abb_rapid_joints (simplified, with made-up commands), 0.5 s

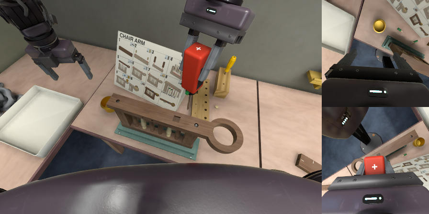R joints 151 34 -118 110 -69 72 37, 345 -83 471, -34 25 -91, 72 68 -8, 42. L joints 141 47 -135 103 -79 30 136, 474 295 335, 0 0 -100, 0 -100 0, 110. Torso joints 809. Base. Camera 123 -1 685, 51 -2 -86, -4 -100 0
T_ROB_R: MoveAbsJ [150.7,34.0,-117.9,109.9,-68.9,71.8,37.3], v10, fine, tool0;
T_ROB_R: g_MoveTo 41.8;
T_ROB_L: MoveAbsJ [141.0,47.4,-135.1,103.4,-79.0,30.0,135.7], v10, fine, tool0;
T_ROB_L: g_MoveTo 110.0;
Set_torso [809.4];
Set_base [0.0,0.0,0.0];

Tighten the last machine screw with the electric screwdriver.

T_ROB_R: MoveAbsJ [153.3,44.5,-120.6,120.2,-70.5,68.5,26.4], v150, fine, tool0;
T_ROB_R: g_MoveTo 31.8;
T_ROB_L: MoveAbsJ [140.9,47.3,-135.2,103.2,-79.0,30.0,135.6], v10, fine, tool0;
Set_base [0.1,0.0,0.0];
